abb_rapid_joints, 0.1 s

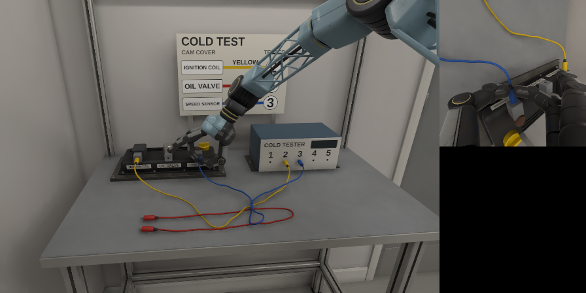R joints 26 62 26 71 14 44 -74, 939 -31 74, 23 50 -84, 57 63 53, 4, tips 0 -17 158, 30 95 177, 0 10 160, -30 94 176. Torso joints 567. Camera 162 384 498, 77 -50 -39, -54 -84 1
MoveAbsJ [25.9,62.0,26.1,70.6,14.0,44.2,-74.5], vmax, fine, tool0;
g_MoveTo 4.0;
Set_thumb [0.0,-16.8,157.7];
Set_index [30.3,95.0,176.6];
Set_middle [0.0,10.5,160.3];
Set_ring [-30.3,94.5,175.9];
Set_torso [567.0];

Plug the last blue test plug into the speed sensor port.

MoveAbsJ [25.9,62.2,26.1,70.1,13.9,44.6,-74.5], vmax, fine, tool0;
g_MoveTo 4.9;
Set_thumb [0.0,-17.4,157.6];
Set_index [30.3,94.4,176.7];
Set_middle [0.0,11.5,160.3];
Set_ring [-30.3,94.0,176.4];
